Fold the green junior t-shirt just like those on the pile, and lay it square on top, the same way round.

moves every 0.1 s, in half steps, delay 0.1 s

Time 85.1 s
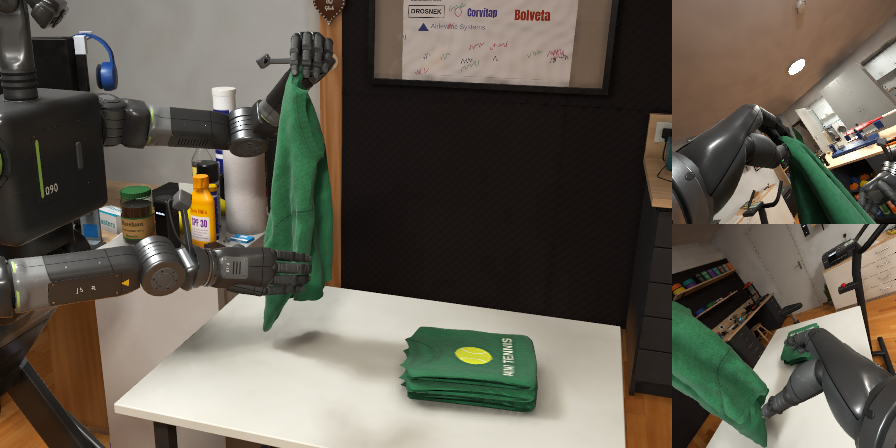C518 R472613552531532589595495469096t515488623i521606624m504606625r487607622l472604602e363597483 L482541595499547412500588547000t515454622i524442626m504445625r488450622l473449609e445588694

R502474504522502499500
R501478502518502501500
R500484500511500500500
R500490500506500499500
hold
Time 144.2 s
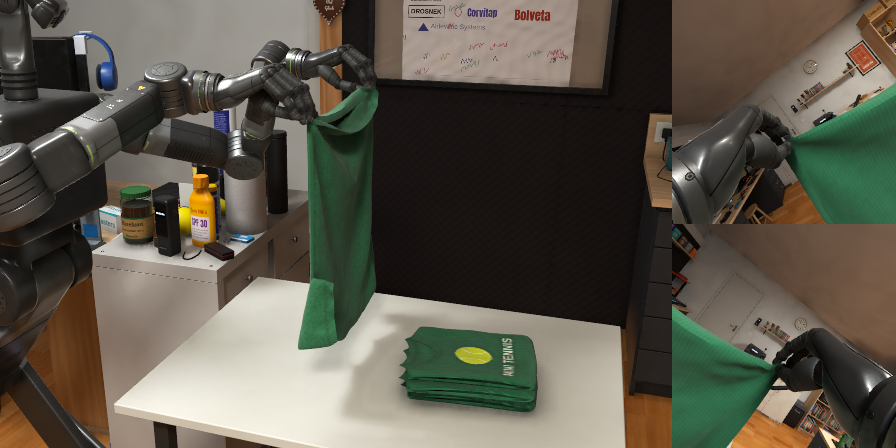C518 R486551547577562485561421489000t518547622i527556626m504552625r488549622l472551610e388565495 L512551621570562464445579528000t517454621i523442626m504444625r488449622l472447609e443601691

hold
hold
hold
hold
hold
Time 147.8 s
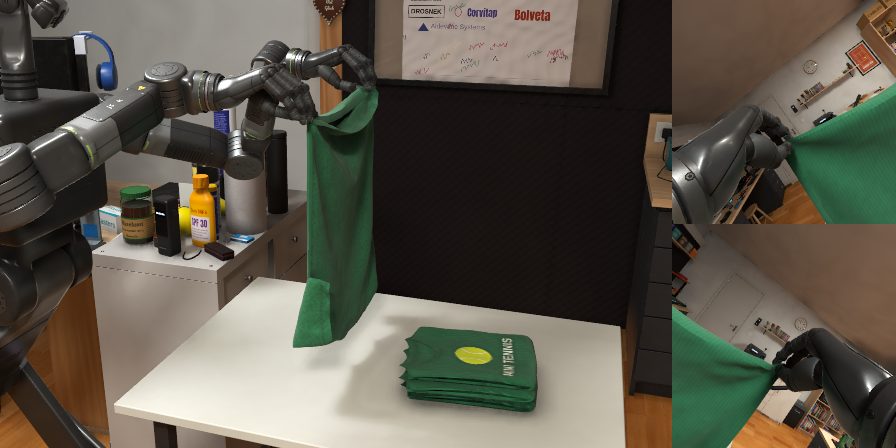C518 R486551547577562485561421489000t518547622i527556626m504552625r488549622l472551610e388565495 L512551621570562464445579528000t517454621i523442626m504444625r488449622l472447609e443601692

hold
hold
hold
hold
hold
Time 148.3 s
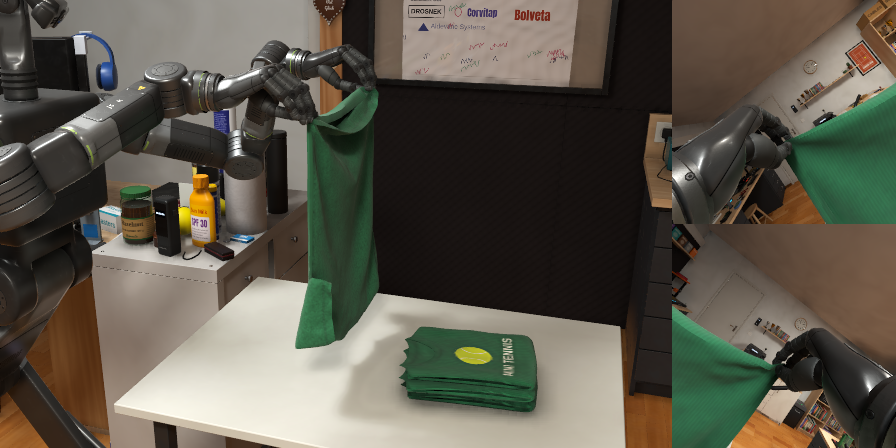C518 R486551547577562485561421489000t518547622i527556626m504552625r488549622l472551610e388565495 L512551621570562464445579528000t517454621i523442626m504444625r488449622l472447609e443601692

hold
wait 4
R497498499
R499498498 L499498498 B499500500
R505498496 L503498497 B497500500
R509498496 L508496494 B494500500
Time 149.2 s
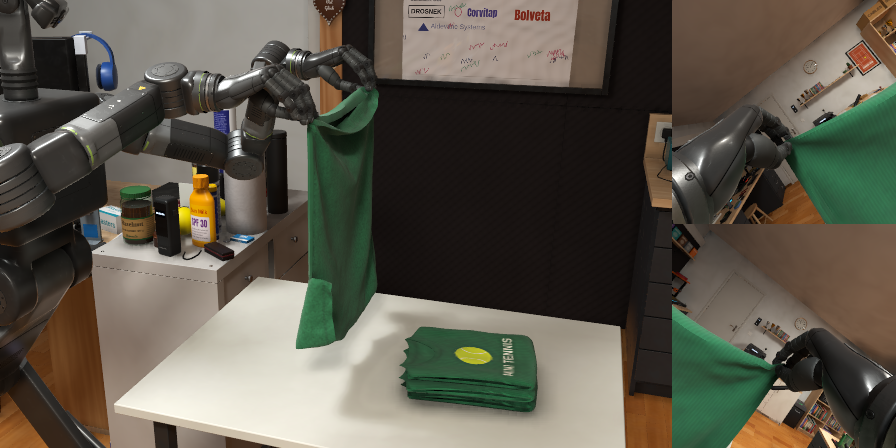C518 R486551546577562485561421489000t518547622i527556626m504552625r488549622l472551610e388565496 L512552621570562464445579528000t517454621i523442626m504444625r488449622l472447609e443601691

R511496495 L513494494 B491500500
R515496494 L515496494 B489500500
R518496492 L516496493 B488500500
R524498490e508496509 L522498490 B487500500
R526498489 L526498491 B486500500
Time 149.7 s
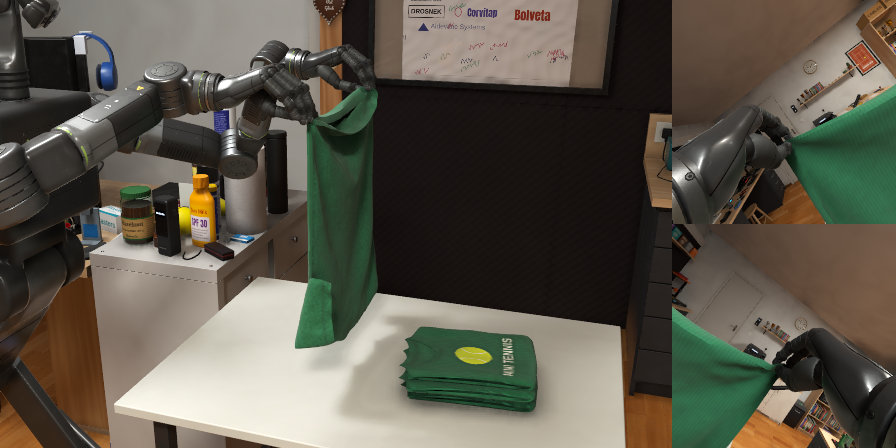C518 R486551547577562485561421489000t518547622i527556626m504552625r488549622l472551610e385566498 L512551621570562464445579528000t517454621i523442626m504444625r488449622l472447609e439600691

R526498489 L528498490 B485500500
R526496489 L526496489 B485500500
R526496489 L526496489 B485500500
R525498491 L526496491 B485500500
R523498492 L523496492 B486500500
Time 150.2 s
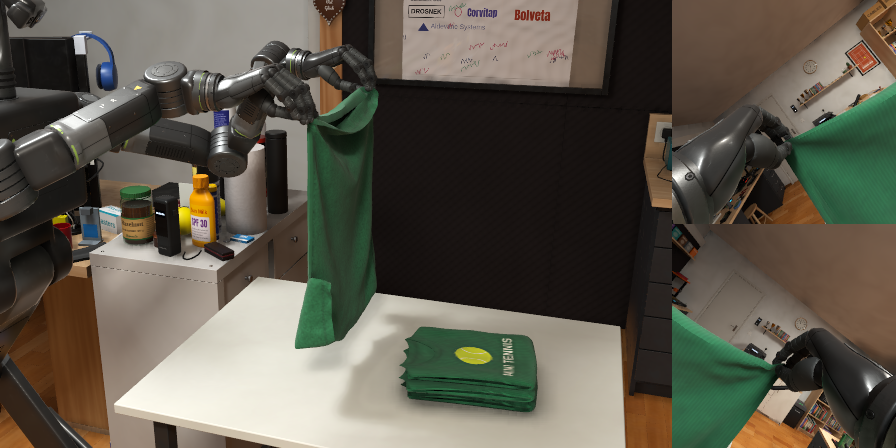C518 R486551547577562485561421489000t518547622i527556626m504552625r488549622l472551610e378565504 L512551621570562464445579528000t517454621i523442626m504444625r488449622l472447609e432598689

R520498491 L518498492 B488500500
R516498493 L516498493 B490500500
R513498494 L515498494 B492500500
R508498494 L509498496 B495500500
R503496497 L503496497 B497500500
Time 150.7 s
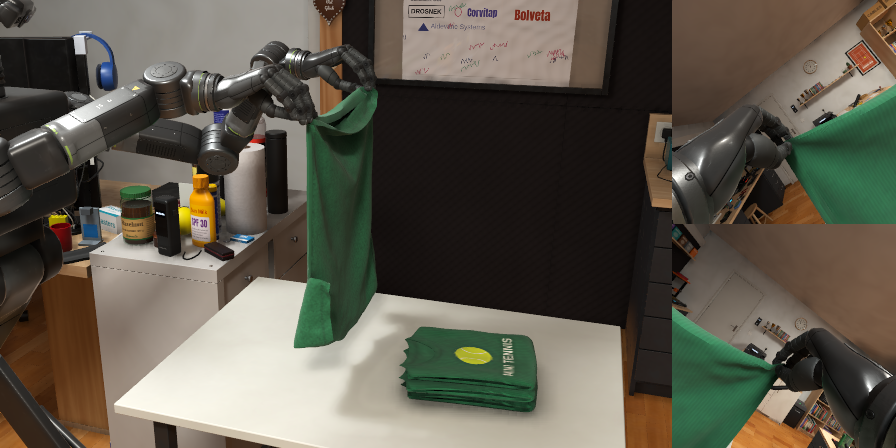C518 R486551547577562485561421489000t518547622i527556626m504552625r488549622l472551610e376566507 L512551621570562464445579528000t517454621i523442626m504444625r488449622l472447609e429597688

hold
hold
hold
hold
hold
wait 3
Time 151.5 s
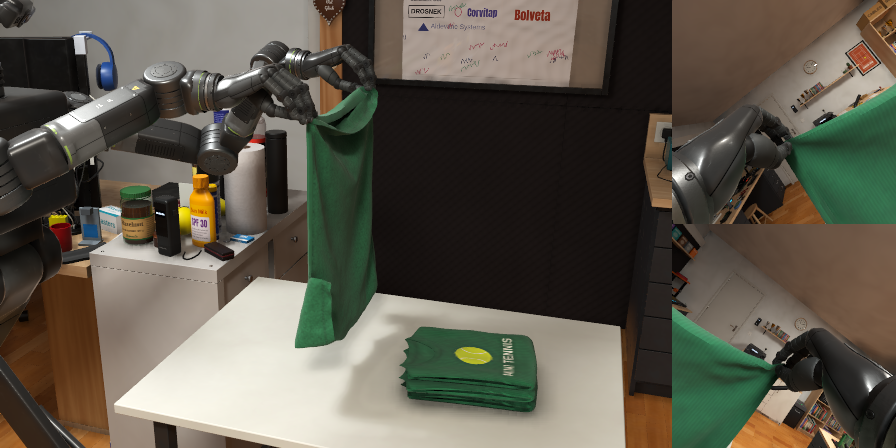C518 R486551547577562485561421489000t518547622i527556626m504552625r488549622l472551610e375566508 L512551621570562464445579528000t517454621i523442626m504444625r488449622l472447609e428596687

R507498501 L506498499
R516500502 L516498502
R523500503 L521498504
R523500503 L523500503
R521500504 L523502503
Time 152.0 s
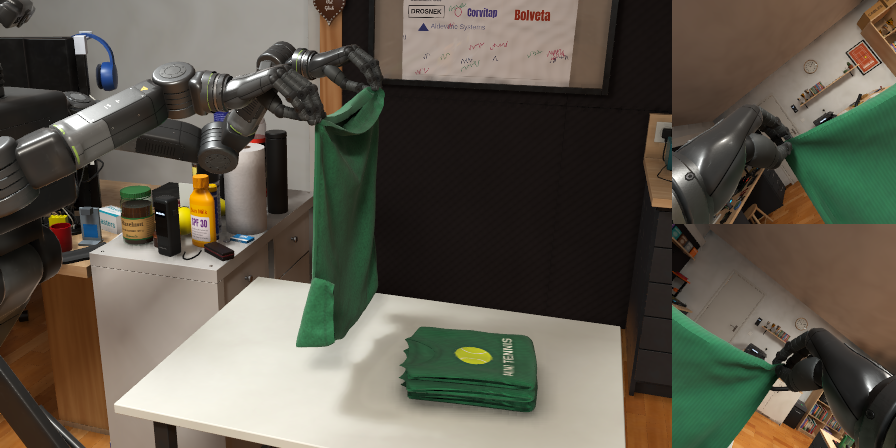C518 R491552547577562485561421489000t518547622i527556626m504552625r488549622l472551610e378566511 L516552622570562464445579528000t517454621i523442626m504444625r488449622l472447609e429595686

R521502504 L521502504
R522502501 L521502502
R523504503 L522502501
R524504500 L524504500
R524506500 L522504501
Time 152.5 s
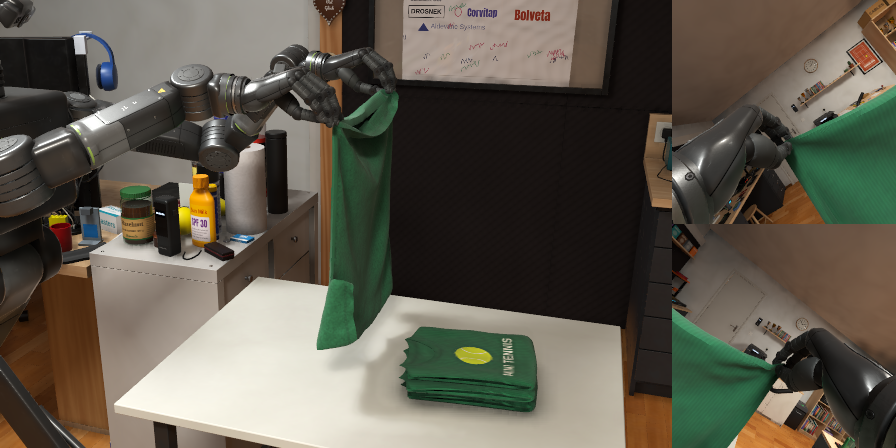C518 R497553548577562485561421489000t518547622i527556626m504552625r488549622l472551610e381566515 L523553622570562464445579528000t517454621i523442626m504444625r488449622l472447609e430594685

R522506501 L522506501500498500500
R521508502 L522508501
R520510500 L520510500
R519514498 L517510499
R519514498e509502516 L517512499
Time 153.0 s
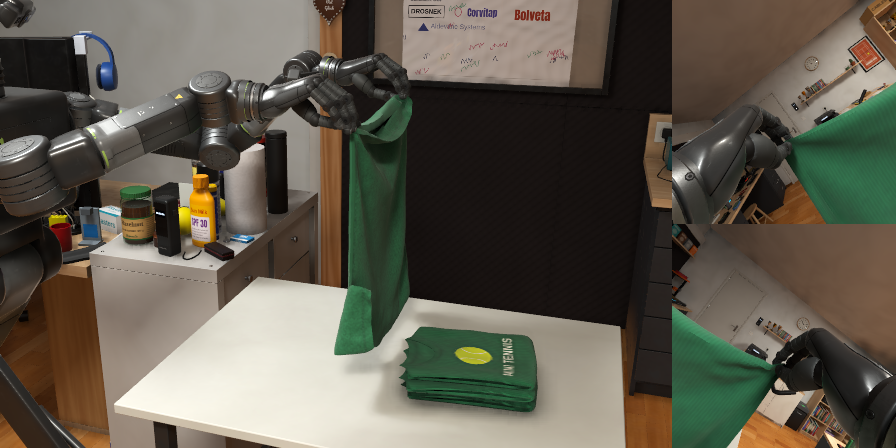C518 R504556548577562485561421489000t518547622i527556626m504552625r488549622l472551610e385567520 L529556623570562465445579528000t517454621i523442626m504444625r488449622l472447609e430592683

R516514497 L517514499
R515514500 L514516498
R515516500 L513514499
R513516499 L513516499
R510514498 L513516499
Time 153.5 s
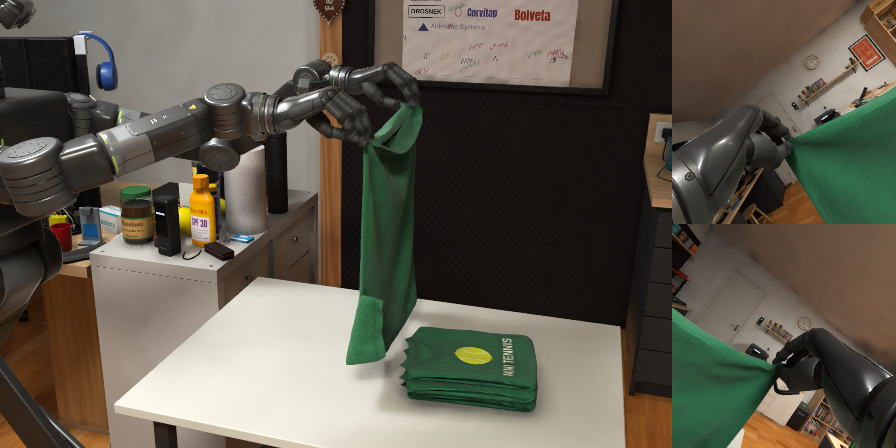C518 R509561548577562485561421489000t518547622i527556626m504552625r488549622l472551610e387569524 L535561623570562465445579528000t517454621i523442626m504444625r488449622l472447609e431592681

R505508498
L499502498
R495498498
hold
hold
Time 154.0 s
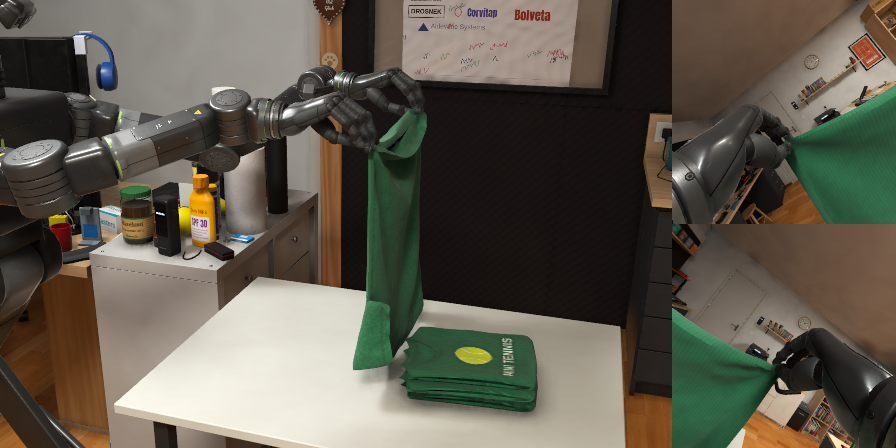C518 R510562548577562485561421489000t518547622i527556626m504552625r488549622l472551610e388570525 L536563623570562465445579528000t517454621i523442626m504444625r488449622l472447609e431593680

hold
hold
L495496498
hold
L495496498
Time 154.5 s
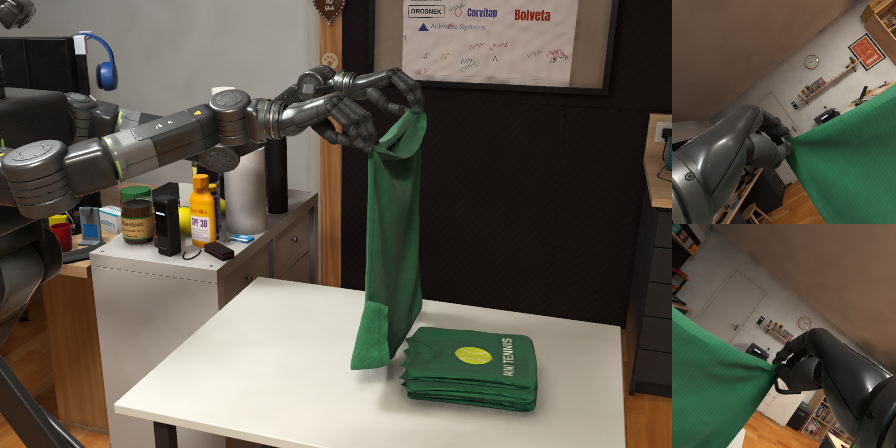C518 R510563548577562485561421489000t518547622i527556626m504552625r488549622l472551610e388570525 L536563623570562465445579528000t517454621i523442626m504444625r488449622l472447609e431593680

hold
L497496497
hold
hold
hold
hold
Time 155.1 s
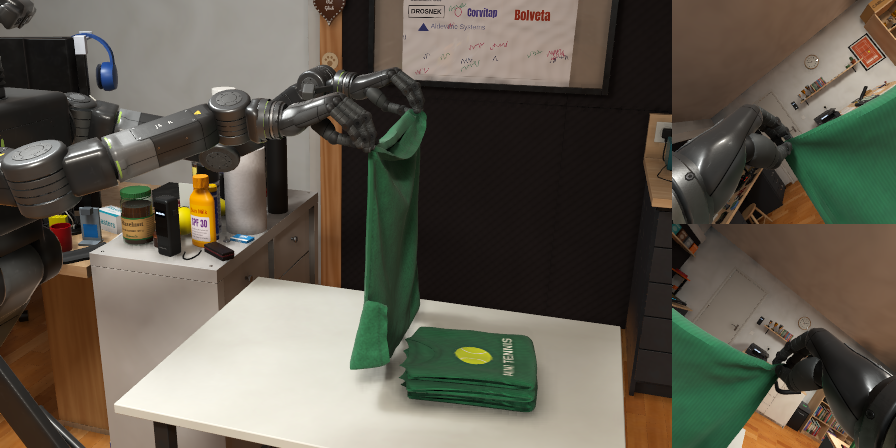C518 R510562548577562485561421489000t518547622i527556626m504552625r488549622l472551610e388570525 L536562622570562465445579528000t517454621i523442626m504444625r488449622l472447609e431593680

hold
hold
hold
hold
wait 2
R496510500 L496510500
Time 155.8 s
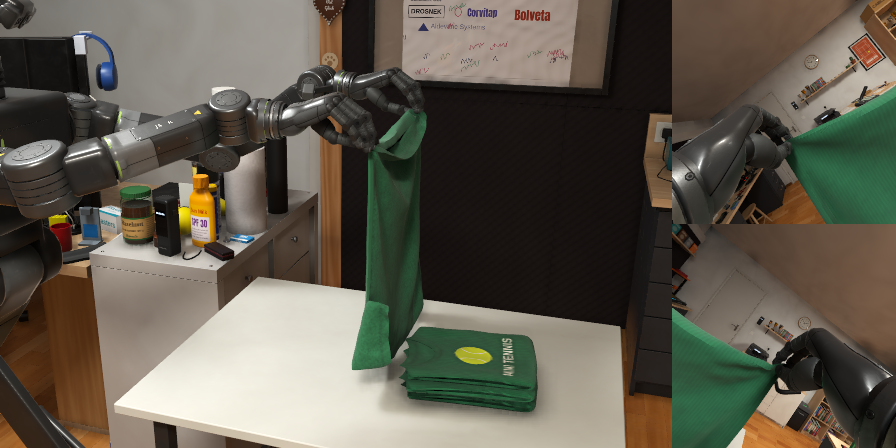C518 R510562548577562485561421489000t518547622i527556626m504552625r488549622l472551610e388570525 L536562622570562465445579528000t517454621i523442626m504444625r488449622l472447609e431593680

R492522501502502499500 L492522501500502500500
R486524502 L486524502
R477516503 L477514503
R467512506 L468510507
R460508509 L460508509
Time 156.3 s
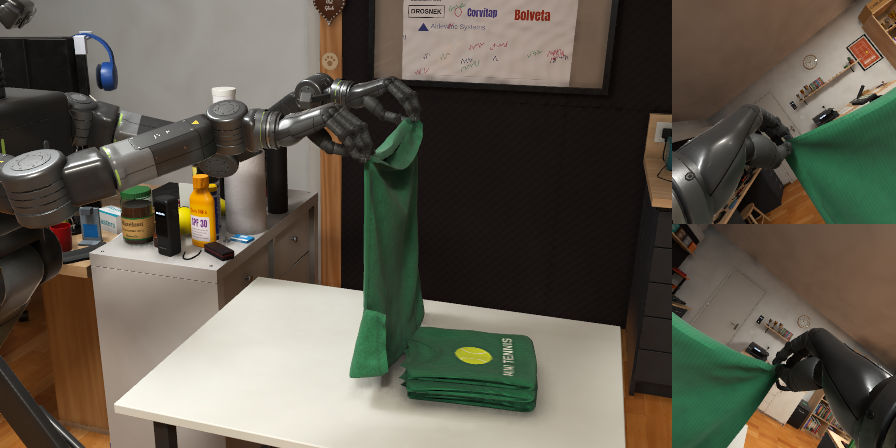C518 R508567549577562485560421488000t518547622i527556626m504552625r488549622l472551610e387574523 L534567623570562464445579528000t517454621i523442626m504444625r488449622l472447609e430597682

R458508508e485506476 L457508510
R458510510 L458510510
R460512509 L459512507
R464518507 L463516505
R466518506 L465516505
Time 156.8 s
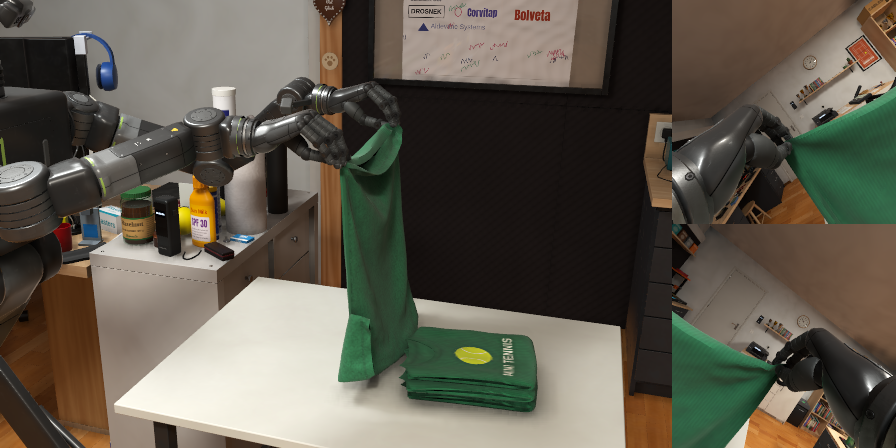C518 R498570551577561485560421488000t518547622i527556626m504552625r488549622l472551610e383577516 L524570626570562464445579528000t517454621i523442626m504444625r488449622l472447609e425604689

R465520505499500503500 L465518505501500502500
R462520504 L463520505
R462524504501500502500 L462524504501500502500
R464524503501500502500e483510481 L463524501501500502500
R463526501 L463524501
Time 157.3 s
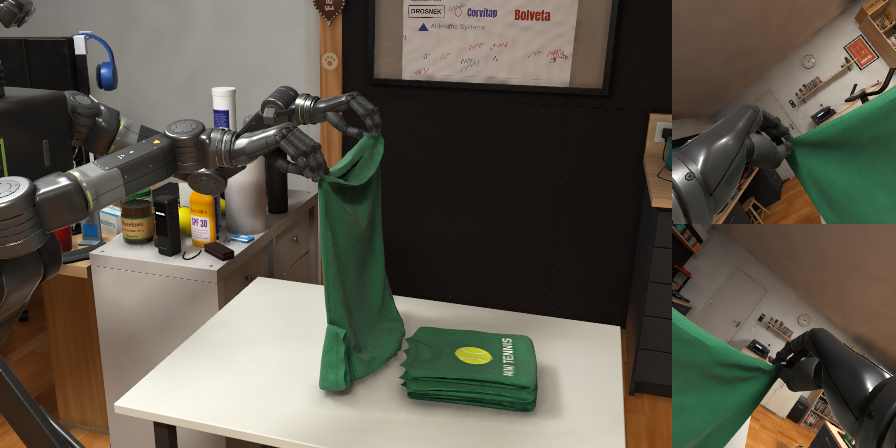C518 R489576553577562485561422488000t518547622i527556626m504552625r488549622l472551610e379581511 L515576627570563465444578528000t517454621i523442626m504444625r488449622l472447609e421611694

R462526504501500502500 L464526503501500502500
R462528504502500504500 L462528504502500504500
R464524503 L462526504
R463526501502500504500 L461526502503500503500
R461528502500500504500 L463526501
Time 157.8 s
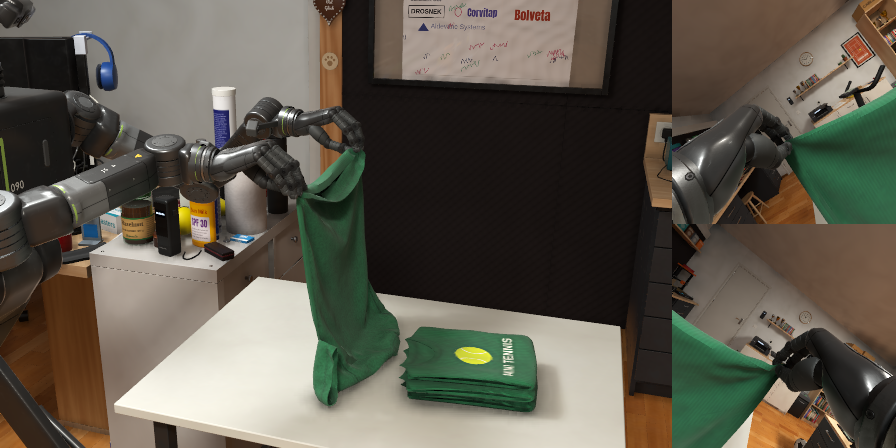C518 R479585554575564485563423487000t518547622i527556626m504552625r488549622l472551610e373586506 L505585628568564465443577529000t517454621i523442626m504444625r488449622l472447609e414619699

R461528502500500504500e483508486 L463526501502500504500
R463528501 L463528501
R463526501502500504500 L463526501502500504500
R463528501 L463526501
R466526502502500504500 L463526501502502504500e480512520
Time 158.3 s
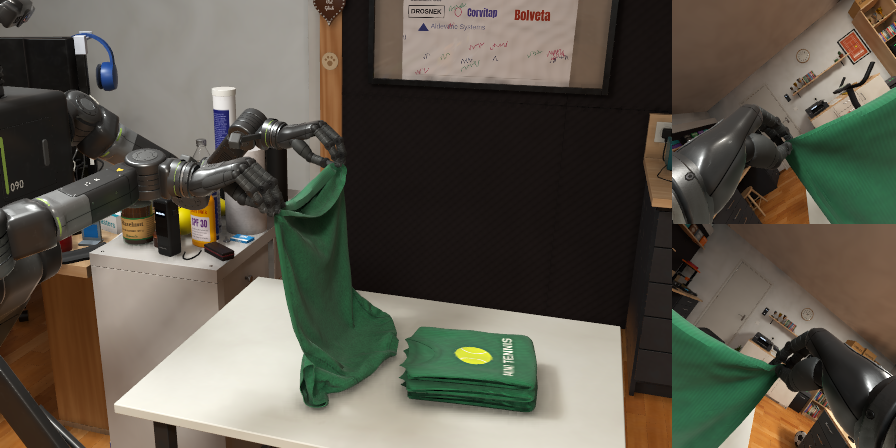C518 R470593555573567486565426487000t518547622i527556626m504552625r488549622l472551610e368590503 L495592629566567466440574530000t517454621i523442626m504444625r488449622l472447609e408624703

R466528502500500504500 L465528500e478510520
R467526504 L466526502503500503500e479512516
R467524504501500502500 L467524504
R467526504502500504500 L467524506502500504500
R467524506502500504500 L467522506502500504500
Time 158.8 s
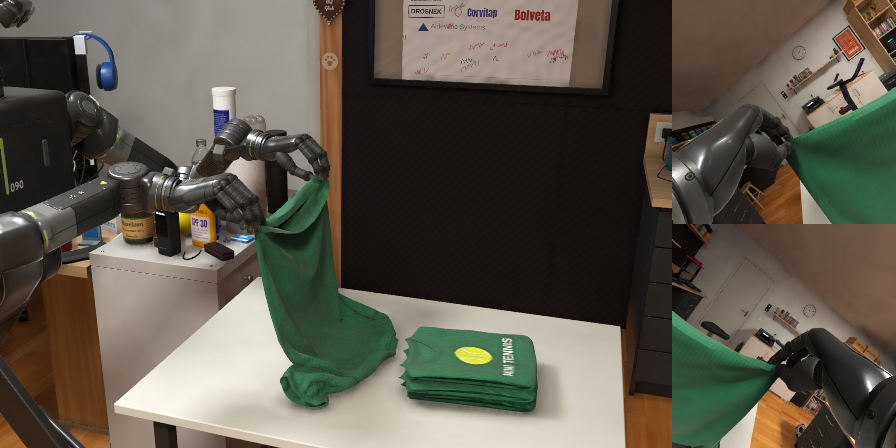C518 R462599555572568486567427487000t518547622i527556626m504552625r488549622l472551610e365593501 L488599629565569467439573531000t517454621i523442626m504444625r488449622l472447609e403627706

R467522506500500504500e491502495 L469522505502500504500
R469522505500500504500 L469524505502500504500
R472520506502500504500 L470522507502500504500
R470522507502500504500 L470520507502500504500
R470522507500500504500 L472520506502500504500
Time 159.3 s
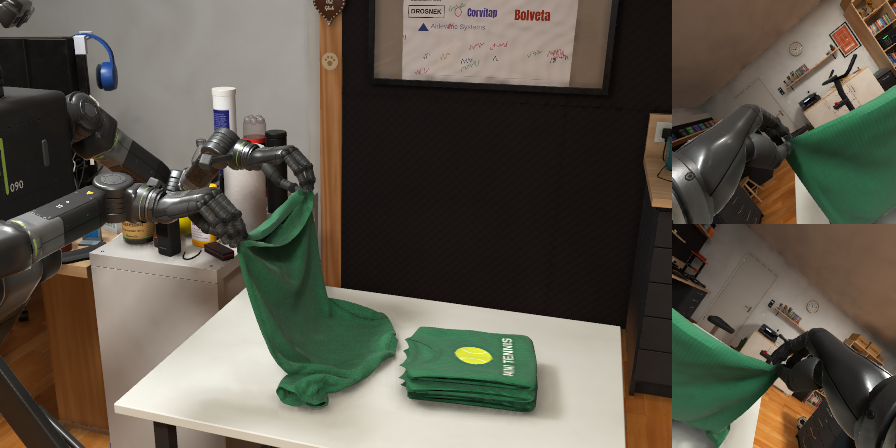C518 R455606557569571487570430486000t518547622i527556626m504552625r488549622l472551610e362595499 L480606631563571468437570532000t517454621i523442626m504444625r488449622l472447609e396630710

R470522507500500504500 L472520506502500504500
R473520508502500504500 L472520506503500503500
R473520508502500504500 L472518506503500503500
R476518506 L475518507502500504500
R484510503501500502500 L483510505
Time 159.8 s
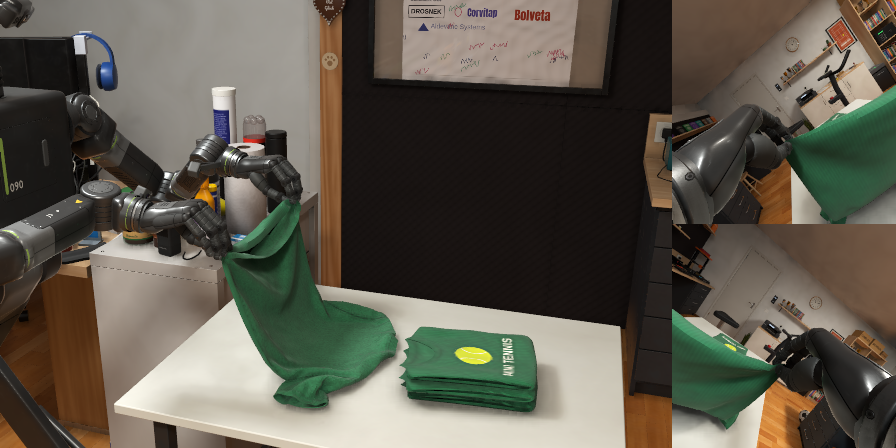C518 R447612559566574487572432486000t518547622i527556626m504552625r488549622l472551610e360599498 L473612633560574469434568533000t517454621i523442626m504444625r488449622l472447609e391632713

hold
hold
hold
hold
hold
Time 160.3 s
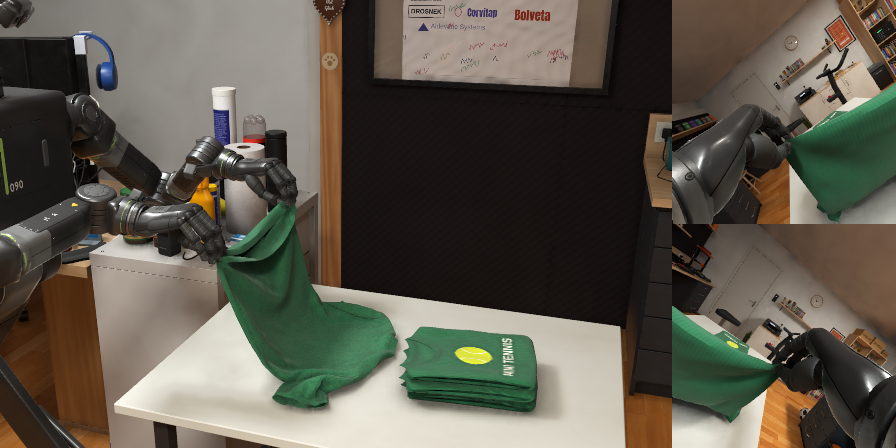C518 R446614559566574487573433485000t518547622i527556626m504552625r488549622l472551610e359600498 L471613634560574469434567534000t517454621i523442626m504444625r488449622l472447609e389633714

L500500500
R498498501
hold
hold
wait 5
R490508507 L490506507
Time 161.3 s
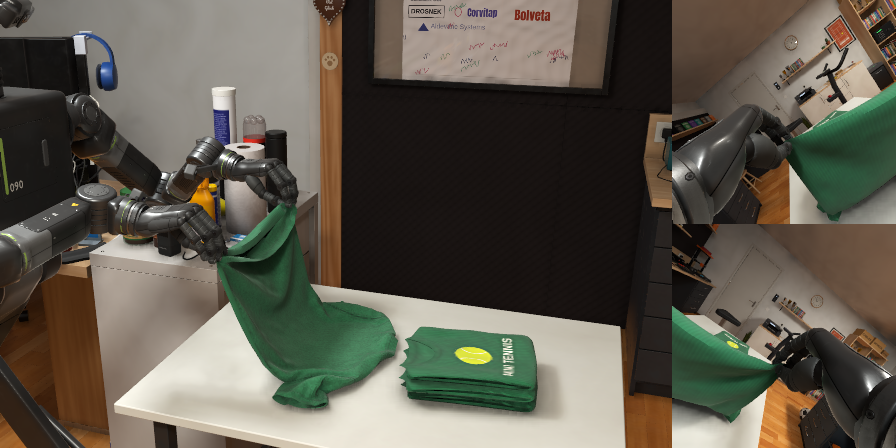C518 R446614560566574488573433485000t518547622i527556626m504552625r488549622l472551610e359600498 L471614634559574469434567534000t517454621i523442626m504444625r488449622l472447609e389633714

R480516515499500503500e504506505 L480516515501500502500
R477522521500500504500e507506506 L477522521503500503500
R477522521500500504500 L477522521503502503500
R478524519502498504500 L476524519502502504500
R478524519502498504500 L476524519502500504500
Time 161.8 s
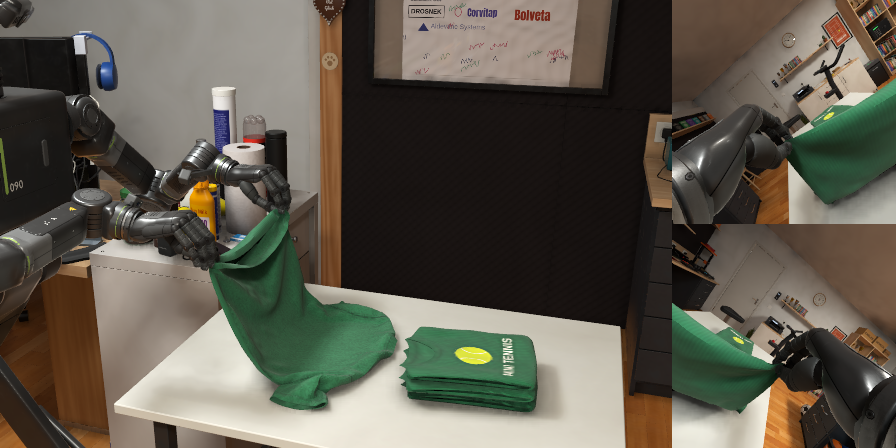C518 R440619564564576488575435486000t518547622i527556626m504552625r488549622l472551610e360602500 L466620639557576470432565535000t517454621i523442626m504444625r488449622l472447609e381632720

R475526518500500504500 L476524519502500504500
R476528519500500504500 L478524519502500504500
R475528518502498504500 L475528518502500505500
R475530518502498504500 L475530518504500505500
R472532517501500506500 L475530518503502503500
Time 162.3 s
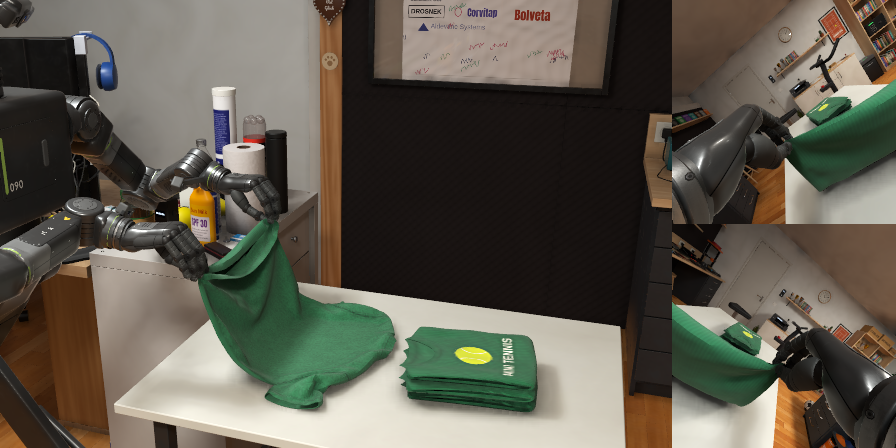C518 R434627569561579489577438486000t518547622i527556626m504552625r488549622l472551610e359608502 L460627644554579472430561536000t517454621i523442626m504444625r488449622l472447609e372631726

R472532517501500506500e502516510 L472530517502502504500
R472532517501498506500 L472532517502500505500
R473534514501498506500 L473534514505500507500
R473536514501500508500 L473534514505500507500
R473536512502500510500 L473534512503500507500
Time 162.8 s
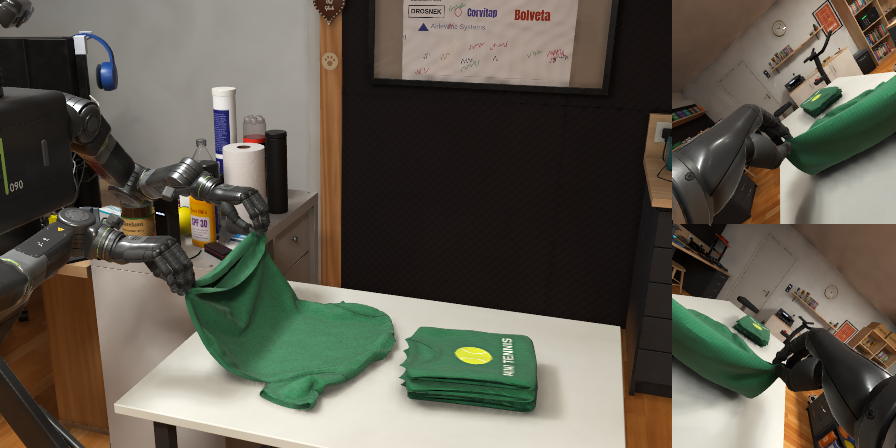C518 R428636573557582490581442487000t518547622i527556626m504552625r488549622l472551610e359612504 L453635648551582473428558539000t517454621i523442626m504444625r488449622l472447609e364629729

R473536512502500510500 L473536512504502509500
R473536512501498508500e494514507 L473538512506502508500
R475536513501498508500e496512506 L474538511506500508500
R476538510502500510500e494516507 L474538511504500509500
R475540509502500510500e492518508 L476536510504502509500
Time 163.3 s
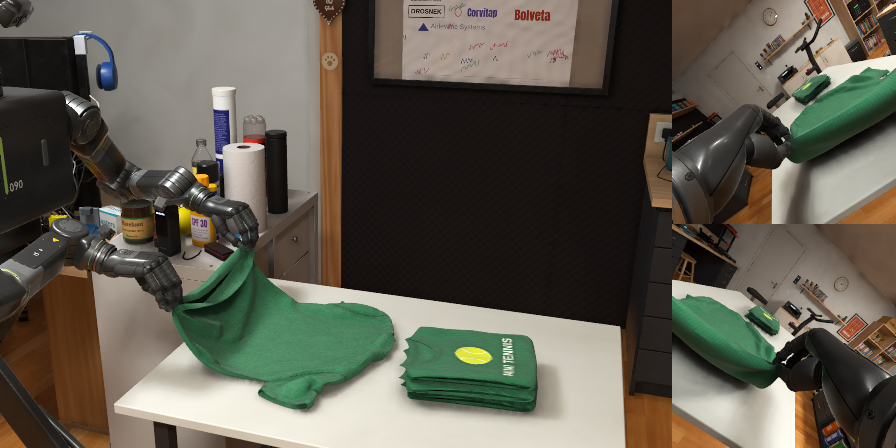C518 R420647578549587492586450486000t518547622i527556626m504552625r488549622l472551610e357618507 L445647652544587476424550541000t517454621i523442626m504444625r488449622l472447609e355627733

R475538509501500508500 L475536509506502508500
R478536510501498508500 L477536508505500507500
R480536509501498508500 L477536508503500507500
R479534507501500508500 L479536507503500507500
R479534507501500506500 L481534506
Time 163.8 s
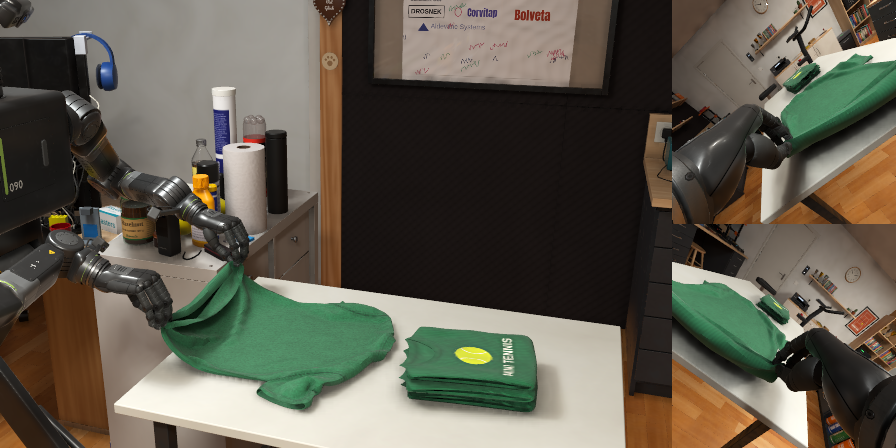C518 R414656580543590493589456487000t518547622i527556626m504552625r488549622l472551610e355621508 L439655654538590479421544543000t517454621i523442626m504444625r488449622l472447609e350626734

R481534506502500504500 L481534506504500505500
R483534505502500504500e493510505 L481532506
R483532505502500505500 L483532505502500504500
R485532505501500506500 L485532505502500505500
R485534505 L485532505
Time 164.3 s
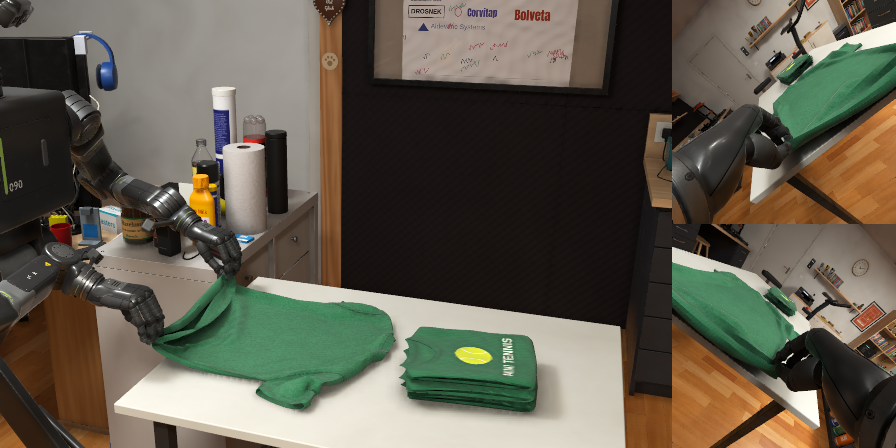C518 R409665582539592494591460486000t518547622i527556626m504552625r488549622l472551610e353625510 L434665657535592481420540544000t517454621i523442626m504445625r488449622l472447609e344626733

R486530504500500504500 L486530504502500504500
R492518501 L490520502
hold
hold
hold
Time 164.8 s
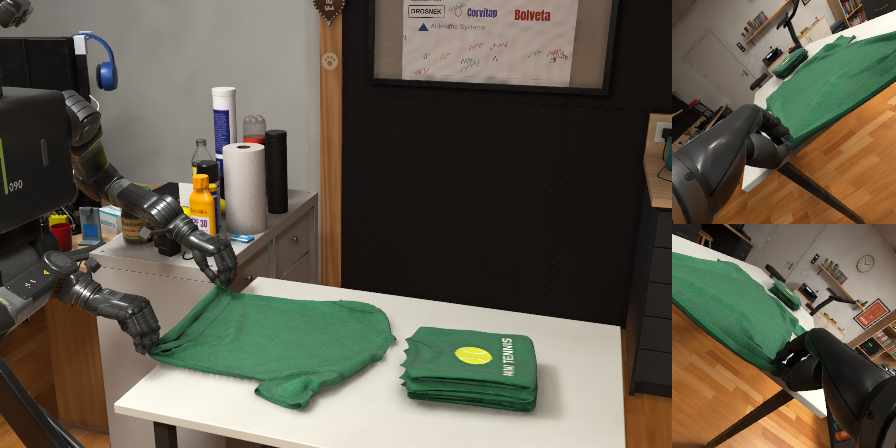C518 R406670583537593494592462486000t518547622i527556626m504552625r488549622l472551610e351628512 L431670658533593481419538545000t517454621i523442626m504445625r488449622l472447609e341626732

hold
R501500497
R503500497 L504498498
L505498498
R503500497
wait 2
R500506500 L498504496
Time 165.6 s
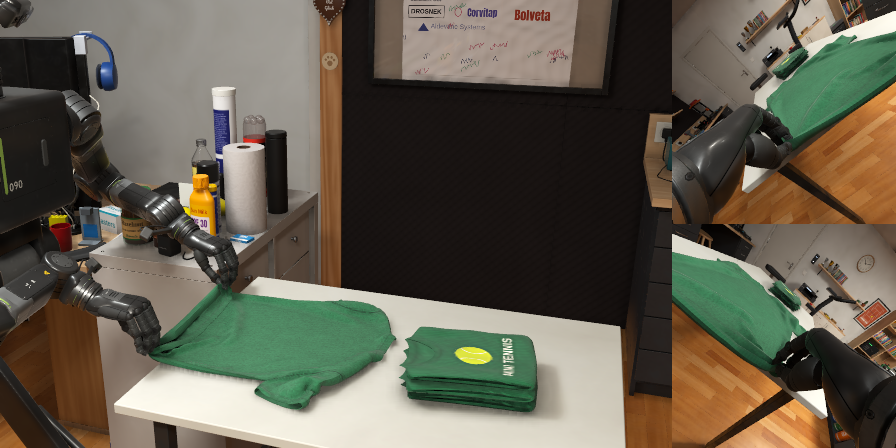C518 R407670583537593494592462486000t518547622i527556626m504552625r488549622l472551610e351628511 L432670657533593481419538544000t517454621i523442626m504445625r488449622l472447609e342626732

R498510501 L497510497
R497514503 L495514498
R497514503 L495514498
R497514503e502502504 L495514498
R498512501i493483493 L497512497i497518493
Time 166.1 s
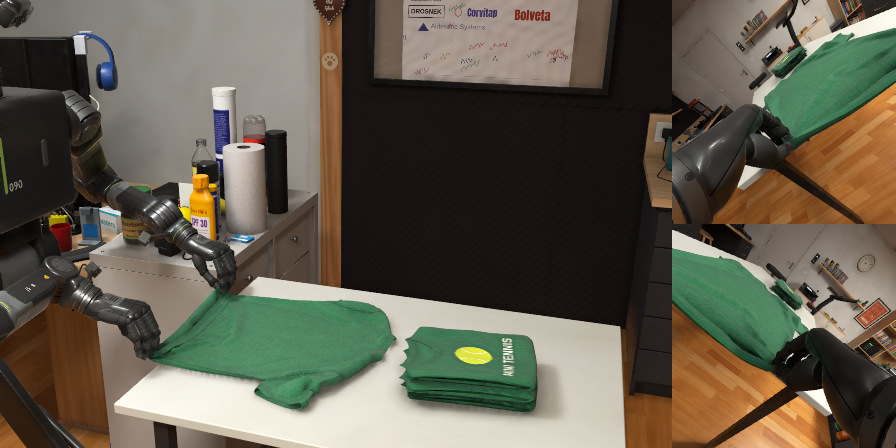C518 R406673584537593493592462486000t518547621i527556626m504552625r488549622l472551610e350629512 L431673657533593481419538544000t517454621i523442626m504445625r488449622l472447609e340627731

R498508501t499514493i493486494m500496497r500502500l500502500 L497508499t501486494i497514495m500505498r500499500l500499500
Rt498501499i495493497m500501499r500506500l500505500 L499502498t499498500i498507498m500502499r500496500l500496500
Rt498491503i497499499m500504501r500507500l500506500 Lt499508502i499502499m500499500r500494500l500495500
Rt499489503i498500499r500506500l500505500 Lt499509502i500502499l500495500
Rt499490503i498500499m500502501l500504500 Lt499508502m501499500
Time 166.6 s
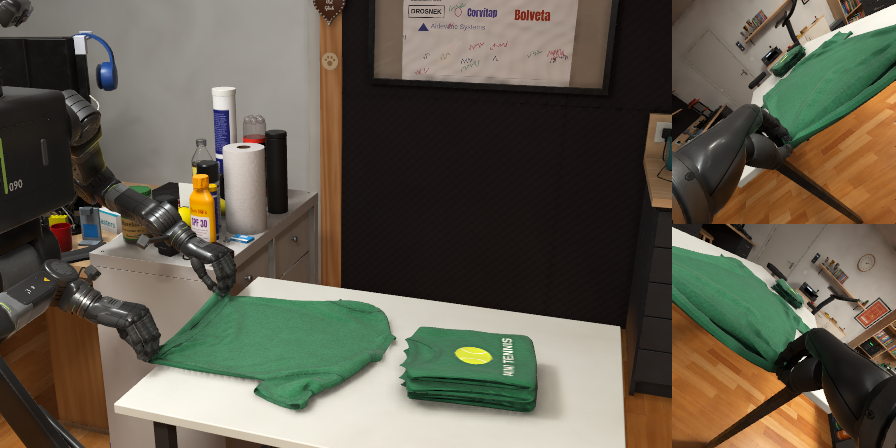C518 R405674584537593494592462486000t515542623i522556626m504556625r488555622l472556609e350629513 L430674657533593482419538545000t515459623i521443625m504444625r488444622l472443609e339628731

Rt500493501i499502500m500503500r500503500l500504500 Lt500507501i500498500m500497500r500497500l501496500
Rt500497500i500503500r500503500l500504500 Lt500503500
L499498498
R499500498i500501500 Lt500499500
Rt500498500i500503500m500503500r500503500l500503500 Lt500502500i500497500m500497500r500497500l500498500
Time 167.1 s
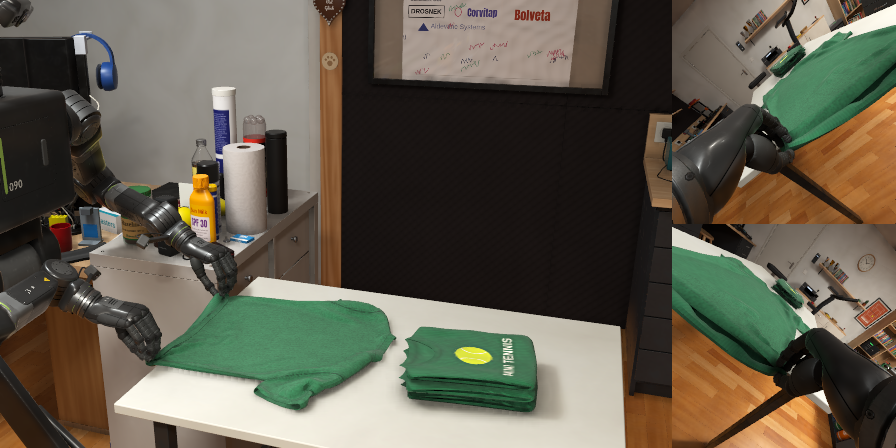C518 R405674584537593494592462486010t515534624i521559625m504559625r488559622l472562609e350629513 L430674657533593481419538545010t515466624i521441625m504441625r488440622l473438609e339628731

hold
Rm500502500 L500500500r500498500
hold
R499498498t500497500i500502500m500502500r500502500l500502500 Lt500503500i500497500m500497500r500498500l500497500
hold
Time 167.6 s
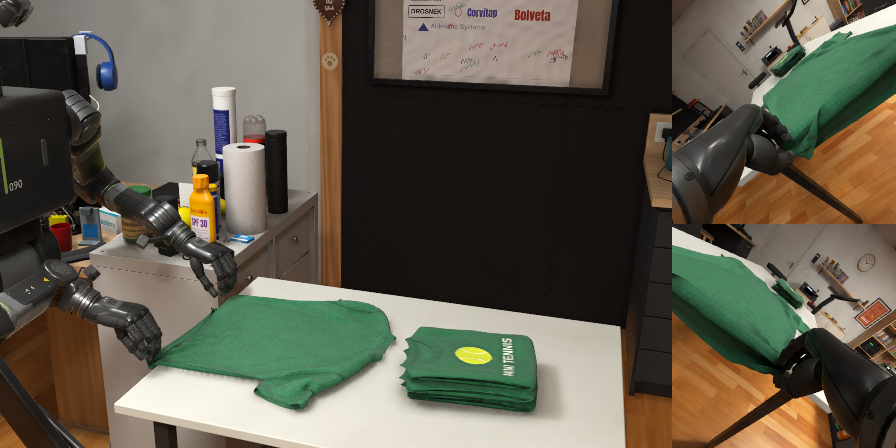C518 R405675584537593494592462486015t515532624i521562625m504562625r488562622l472564609e350629513 L430674657533593481419538544015t515468624i521438625m504438625r488438622l473436609e338628731

Rm500502500 L499498498i500498500
hold
Rt500498500i500503500m500503500r500503500l501503500 Lt501502500i500498500m500498500r500497500l500498500
R500500500
Rt500498500
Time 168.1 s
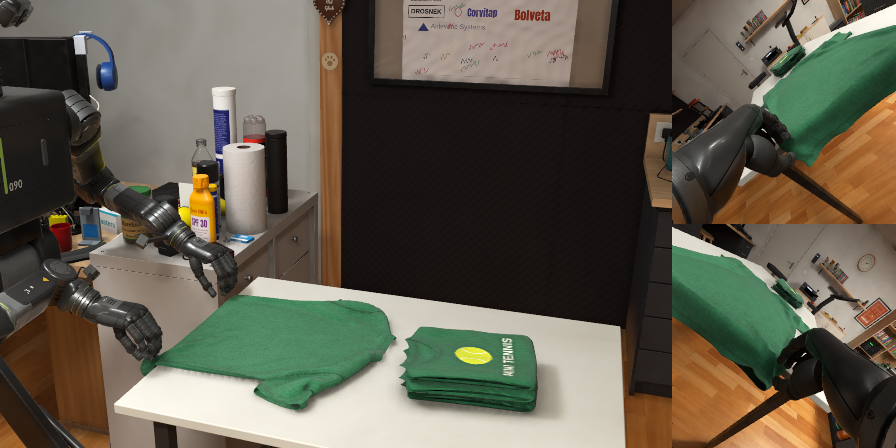C518 R405674584537593494592462486022t515529624i521565625m504565625r488566622l473568610e350629513 L429674658533593481419538545022t515472624i521435625m504435625r488434622l473432609e338628731

L499500498
R499498498t500498500i500501500m500501500r500501500l500501500 L499498498t500502500i500499500m500499500r500499500l500498500
R492494497 L495494504e500488511
R487488495t500498500i500502500m500502500r500502500l500502500 L491488510t500502500i500498500m500498500r500498500l500498500
R484484494 L490482511
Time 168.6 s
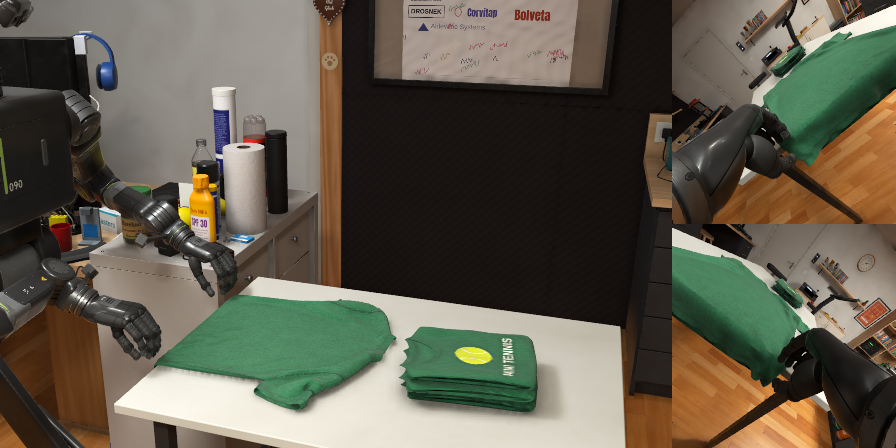C518 R404674584537593494592462486026t514526624i521567625m504567625r488568622l473570609e350630513 L429674658533593482419538545026t515474624i521433625m504433625r488432622l473430609e338627731

R484480494t501498500i500502500m500502500r500502500l500502500 L491480510t500502500i500498500m500498500r500498500l500498500
R488478492 L496476511503500501500i500498500
R495474489501500502500t500498500i500502500m500502500r500502500l500502500 L500474509503502503500t500502500i500498500m500498500r500498500l500498500
R500470489502498504500t500499500m500501500e506480484 L504468505502502504500r500499500
R501466488502496505500t500499500m500501500 L506466504502502505500i500499500r500499500l500499500
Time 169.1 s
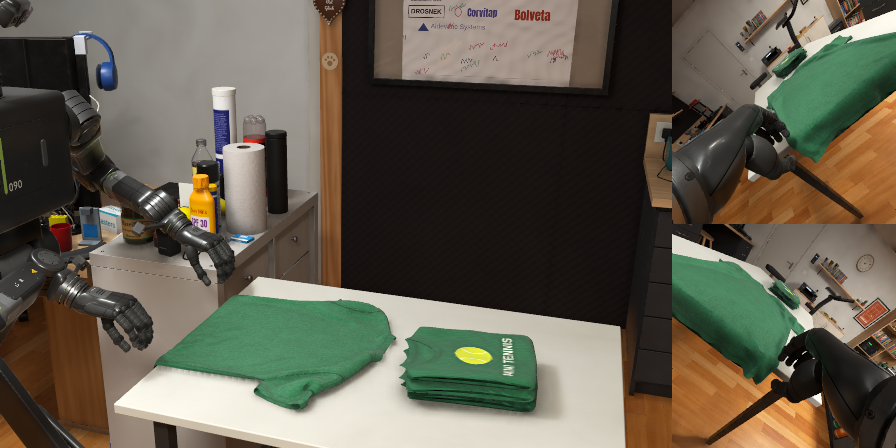C518 R400668583537593494592463486031t515524624i521570625m504570625r488571622l473572610e348629511 L427668661532593482419537546031t515476624i521430625m504430625r487429622l473428609e338621736

R504466489503496507500t500499500 L508464503504502505500
R504464489501498506500i500501500m500501500r500501500l500501500 L510464502504504505500t500501500i500499500m500499500r500499500l500499500
R507462490501498506500t500499500 L511464500502504505500
R509466490 L513466501502502505500
R508478492501498502500 L510476498
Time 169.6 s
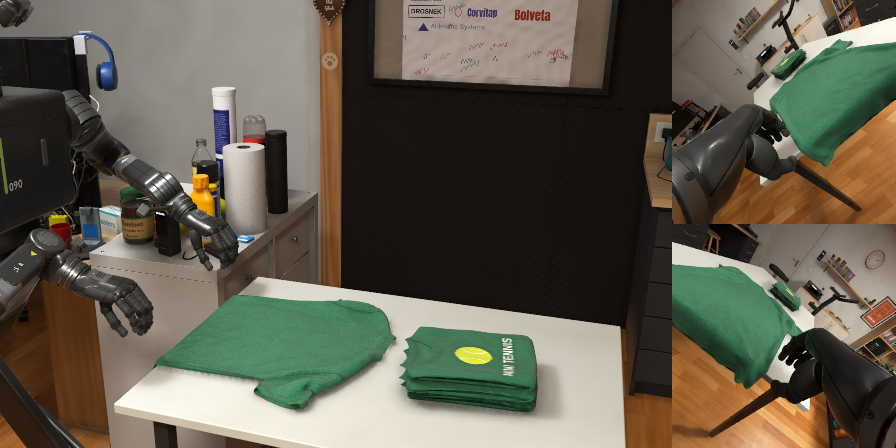C518 R401659581532595496594468488034t515523624i521571625m504571625r488572622l473574610e350623507 L429659663527595484419532549033t515477624i521429625m504429625r487428622l473426609e346612742

hold
hold
hold
R517490490502502504500 L517488490503500501500
R537478484e519474489 L536478478503500503500
R548472479501502506500 L546474471502500505500
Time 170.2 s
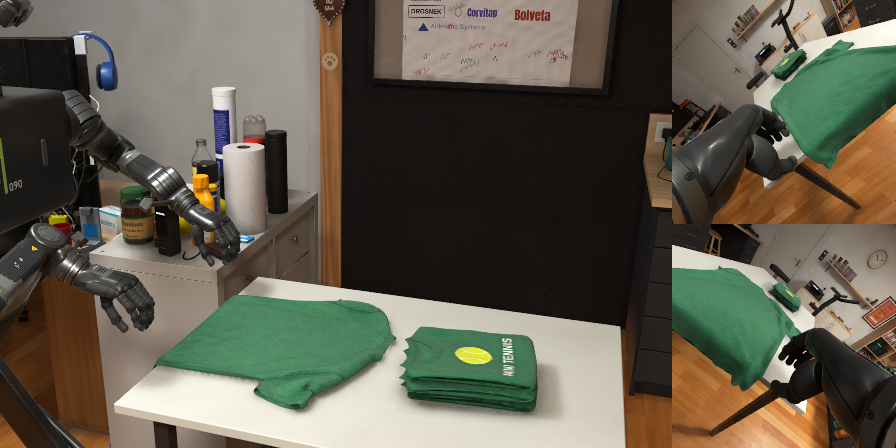C518 R404656579530595497595470488034t515523624i521571625m504571625r488572622l473574610e352619505 L432655661526595485418530549033t515477624i521429625m504429625r487428622l473426609e355610743

R547474477501502506500 L547474473502500505500
R547472477501502506500 L544470472502500504500
R547470477500502504500 L544468470503500503500
R549468476502502504500e517464490 L546468466504500505500
R550468474502502505500 L548466466502500505500
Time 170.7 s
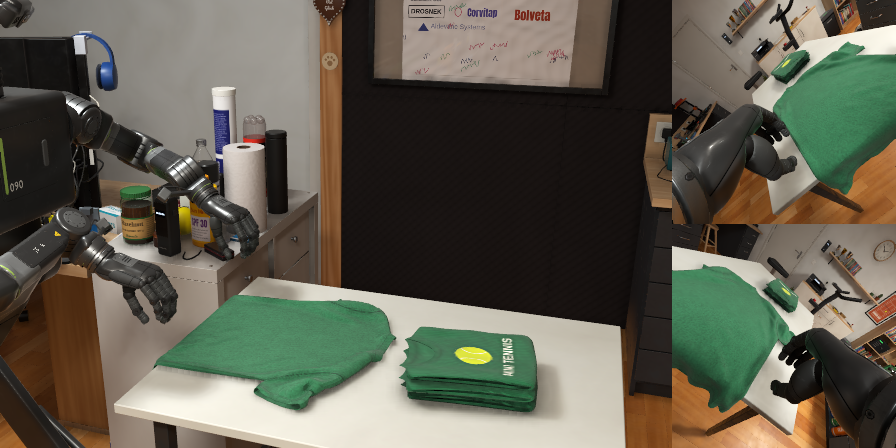C518 R415649574526597496596474486034t515523624i521571625m504571625r488572622l473574610e356613503 L442649655522597487417526549033t515477624i521429625m504429625r487428622l473426609e370611741

R555466471502502505500 L551466462502500505500
R553468472501502506500 L551466462502500505500
R555466471501502508500 L552464460502500505500
R555464471502500510500 L552464460505500507500
R555464471502500510500 L550464460506498508500
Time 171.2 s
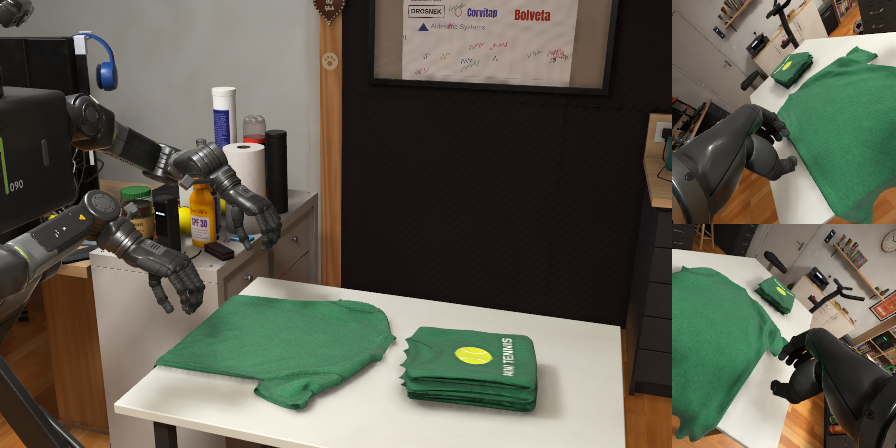C518 R429641568519598497597480484034t515523624i521571625m504571625r488572622l473574610e360605501 L456641646517598490416520550034t515477624i521429625m504429625r487428622l473426609e388617729

R553466472502500510500e522462501 L549464459506498508500
R551466473502500510500 L547466458506498508500
R549468472501500508500 L546466460505498507500
R547470473501500508500 L542468462503498507500
R545468474501500508500 L539468463503498507500
